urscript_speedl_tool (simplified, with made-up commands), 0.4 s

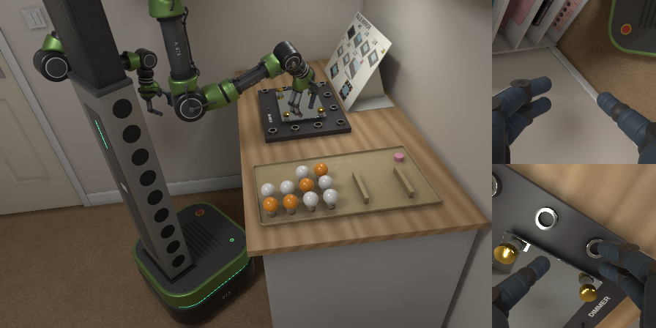R 130 686 1193, 0 100 1, -77 1 -63, 48, tips 0 -33 145, 12 32 146, -12 32 146. L -452 752 1447, 30 92 25, -70 39 -60, 46, tips 0 32 145, 12 -31 147, -12 -30 147. Base. Camera 1594, -7 61 79, 99 12 0

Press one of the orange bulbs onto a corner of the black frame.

right: speedl(in_tool([0.285, 0.050, 0.001, -0.02, 0.00, 0.71]), a=5)
right: rq_move(158)
right: set_thumb([0.000, 0.000, 0.000])
right: set_index([0.000, 0.000, 0.000])
right: set_middle([0.000, 0.000, 0.000])
left: speedl(in_tool([0.001, -0.001, 0.000, 0.00, 0.00, 0.00]), a=5)
left: rq_move(163)
left: set_thumb([0.000, 0.000, 0.000])
left: set_index([0.000, 0.000, 0.000])
left: set_middle([0.000, 0.000, 0.000])
set_base([0.000, 0.000, 0.000])
